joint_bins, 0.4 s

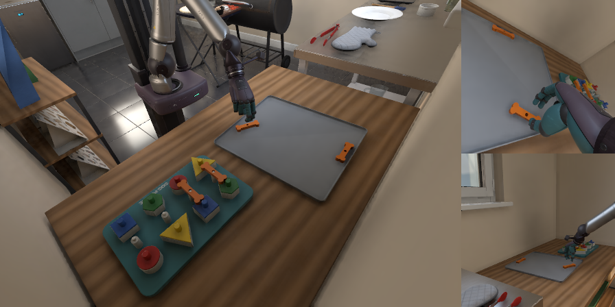R joints -64 19 -49 116 -25 25 62, 498 96 63, 0 -1 -100, 93 -38 0, 28, tips 15 25 125, 24 68 125, 6 69 125, -10 41 66, -21 39 59. Torso joints 536. Base. Camera 1000 -356 564, -56 41 -72, 64 77 -7

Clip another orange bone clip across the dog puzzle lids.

131 129 130 129 130 124 126 75 128 128 128 128 128 128 128 128 128 128 128 128 128 128 128 128 128 128 128
